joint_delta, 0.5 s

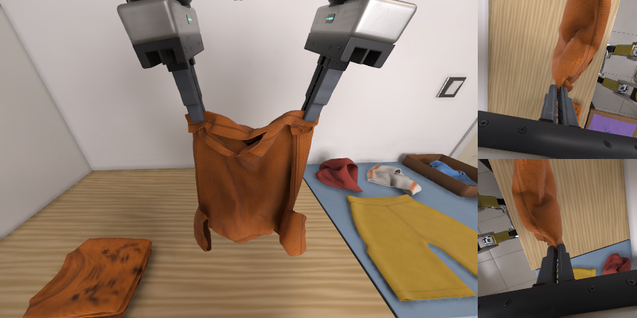R joints 128 35 -82 96 120 -103 -23, 384 -111 1213, 17 14 -98, 99 1 17, 4. L joints 142 28 -100 92 131 -91 -25, 383 66 1212, 17 -14 -98, -99 -1 -17, 4. Torso joints 374. Base. Head 0 30. Camera 131 0 1272, 87 0 -50, 0 -100 0

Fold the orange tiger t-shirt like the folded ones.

R507504496500539462508496 L503514503507529455506502 B500500500 E500501
